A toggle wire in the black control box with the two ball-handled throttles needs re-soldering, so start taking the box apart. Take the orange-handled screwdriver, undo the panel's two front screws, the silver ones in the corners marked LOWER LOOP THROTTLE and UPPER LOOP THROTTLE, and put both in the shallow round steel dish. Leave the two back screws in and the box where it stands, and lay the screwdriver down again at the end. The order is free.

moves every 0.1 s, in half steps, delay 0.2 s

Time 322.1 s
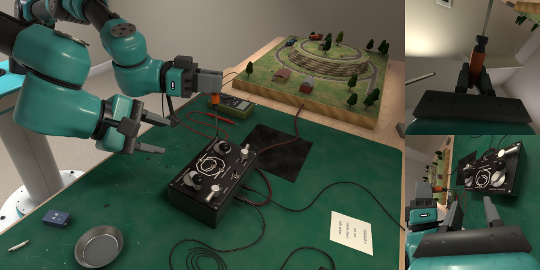C537 R487578354581550531488566426045 L517564387598498478522510597017

L496500492508550494500
L495502494508544494500
L494500494506540494500
L495500494506538494500
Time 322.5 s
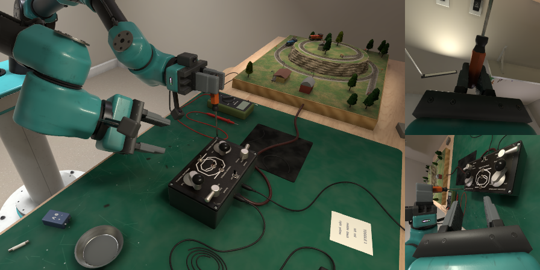C537 R487578354581550531488566426045 L516564385582496443558502582017

L494498494506540494500
L494498494506540494500
L493500496504540493500
L493500496504540493500
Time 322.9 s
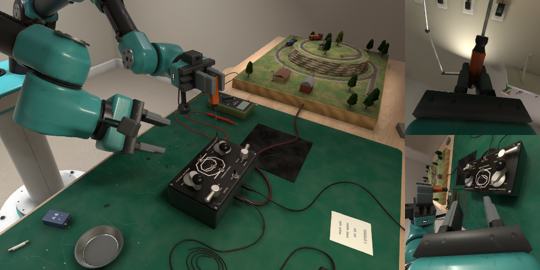C537 R487578354581550531488566426045 L515564384561496421579496561017

L493500496506540494500
L492500498506540494500
L492502500504540493500
L492502500504540493500
